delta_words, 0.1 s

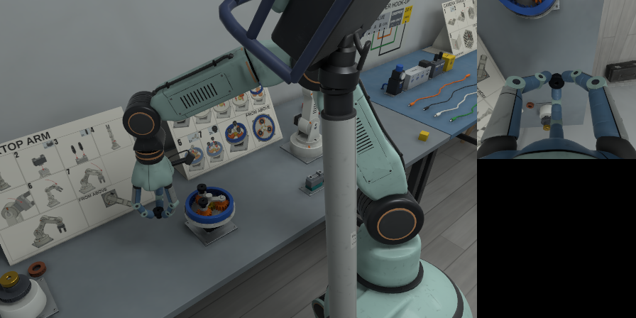R -194 625 681, -1 100 -1, 2 -1 -100, 20, tips 0 -18 146, 16 9 146, -16 9 146. Base. Camera 1586, -1 58 82, 100 1 0

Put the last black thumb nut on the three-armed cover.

R right 43 away 41 tipaway 1 ccw 17 close 15t500509496i490494495m510494495 B500500500
